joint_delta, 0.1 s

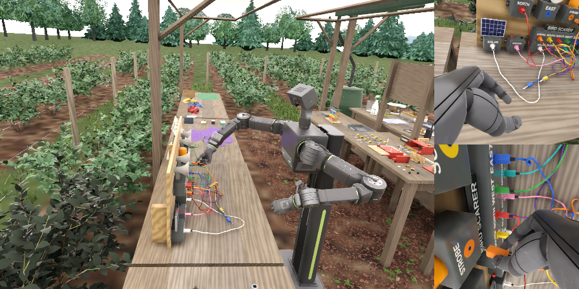R joints 91 37 -102 92 77 -37 -167, 645 -59 1034, 67 72 -17, -6 -18 -98, 2, tips 15 29 104, 14 48 106, 5 37 53, -8 36 47, -18 35 43. L joints 102 132 -110 127 -59 57 -172, 270 373 1021, -5 -75 -66, -98 -9 18, 11, tips 13 -22 104, 13 -56 105, 5 -36 62, -8 -33 55, -18 -33 50. Torso joints 760. Base. Camera 653 1483 1739, -7 -93 -35, -100 6 5

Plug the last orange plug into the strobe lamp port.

R494493504479511514472498t501512496i502487495m500500500r500500500l500499500 L500500500500500500500501t500500500i500500500m499500500l500500500 B500500500
